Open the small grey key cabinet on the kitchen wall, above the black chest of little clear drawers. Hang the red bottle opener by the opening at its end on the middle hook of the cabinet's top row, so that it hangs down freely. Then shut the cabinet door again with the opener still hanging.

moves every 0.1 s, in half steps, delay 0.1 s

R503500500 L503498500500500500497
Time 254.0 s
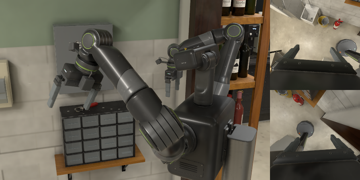C519 R548645655500600500548500588110e618569648 L451593480458590508575530559110e516589438

L504506518507500501500
L506518545518498504492
L504528571528500503500
L501536591535504498491
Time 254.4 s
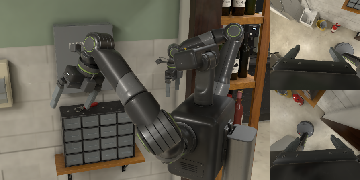C519 R548645655500600500548500588110e618568647 L451596489456588519574524562102e513593435

L500540603540510494500
L500540609542514491494
L500538609544518487500
L500536609545520483494
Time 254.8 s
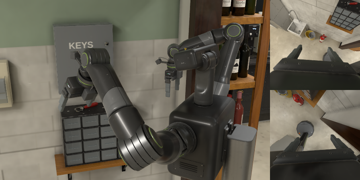C519 R548645655500600500548500588110e618568647 L450604509463581545580503560091e503600434

L501534607546518478500e432552509
L503534603548518474500e437552513
L504530599546516473492e400598528
L504524593542516471500e378628551
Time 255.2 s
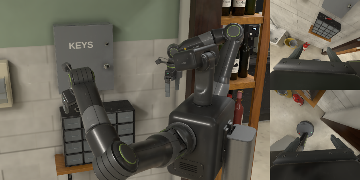C519 R548645655500600500548500588110e618569647 L449613532484565574584470545078e488613435

L504520593536514471492
L504518599532512470500
R504500501 L510514605529512470494
L515508607522510474500
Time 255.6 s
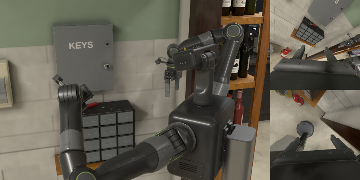C519 R548645655500600500548500588110e618568647 L449617553505544590578442524063e462641451

L518500607518508479500
L517494609514504480500
L515490607511502480500
L515488604507500482500
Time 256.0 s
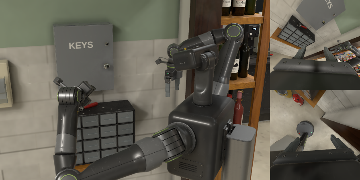C519 R548645655500600500548500588110e618569648 L452617578516530594567427512063e447661484

L517488603505500483497
L517488603505498483500
L515488602504496482500
L517490600503498480500
